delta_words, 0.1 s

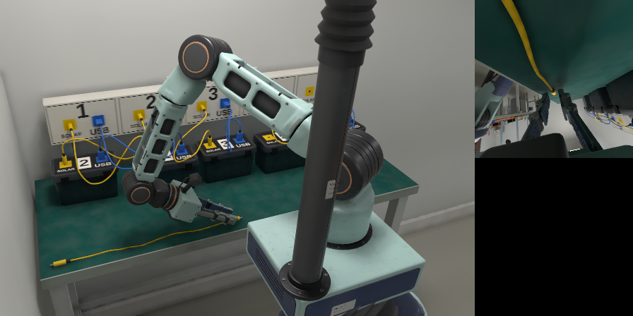R 0 767 958, 77 54 33, -40 1 92, 24. Camera 795, 2 52 85, 100 -4 0

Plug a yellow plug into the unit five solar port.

R right 7 down 6 away 3 tipaway 0
